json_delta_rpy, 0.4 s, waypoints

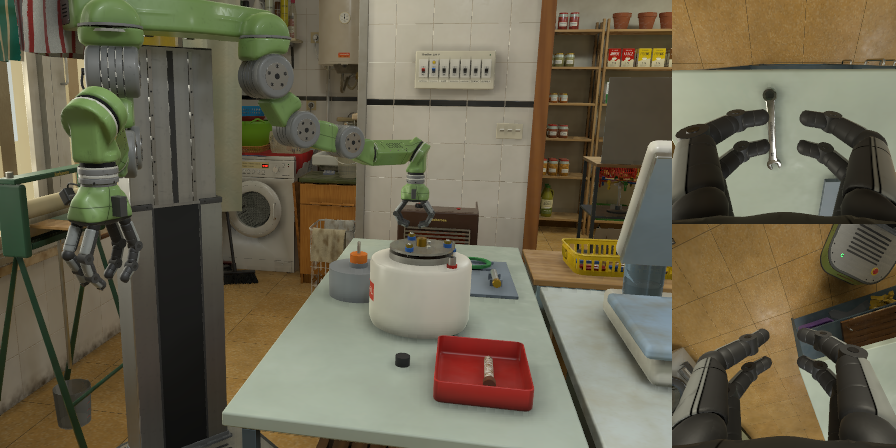R 510 -378 208, 0 -1 -100, -38 92 -1, 30, tips 19 -23 146, 18 23 147, -18 24 146, -18 -23 146. L 89 765 63, 0 0 -100, 79 62 0, 30, tips 18 23 131, 18 -23 131, -18 -23 131, -18 23 131. Base. Camera 1479 -674 503, -76 61 -21, 62 78 1

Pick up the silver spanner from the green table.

{"right": {"position": {"x": 0.5, "y": 0.1, "z": -0.3}, "thumb": {"thumb_x": 0.0, "thumb_y": 0.2, "thumb_z": -0.2}, "index": {"index_x": 0.0, "index_y": 1.1, "index_z": -0.2}, "middle": {"middle_x": 0.0, "middle_y": -0.8, "middle_z": 0.0}, "ring": {"ring_x": 0.0, "ring_y": -0.9, "ring_z": -0.1}}, "left": {"position": {"x": -3.9, "y": 0.6, "z": -1.8}, "rotation": {"roll": 0.2, "pitch": 0.2, "yaw": 0.4}, "thumb": {"thumb_x": 0.0, "thumb_y": -0.3, "thumb_z": 0.4}, "index": {"index_x": 0.0, "index_y": 0.2, "index_z": 0.2}, "middle": {"middle_x": 0.0, "middle_y": 0.2, "middle_z": 0.2}, "ring": {"ring_x": 0.0, "ring_y": -0.2, "ring_z": 0.2}}, "base": {"forward": 0.0, "left": 0.1, "turn_left": 0.0}}
